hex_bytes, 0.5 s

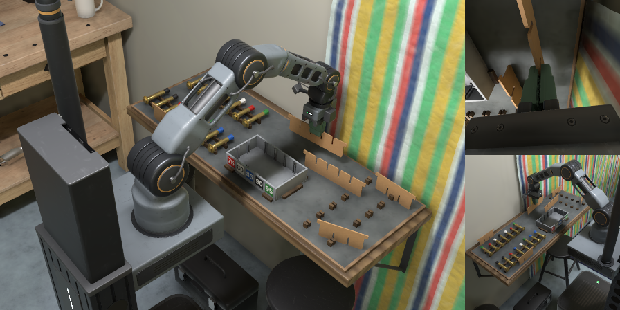R 262 1119 1436, 0 100 1, 68 0 74, 2. Base. Camera 1216, 1 65 76, 100 -1 0

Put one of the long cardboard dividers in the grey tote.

95C34963B8077FD8DFFFF800800800
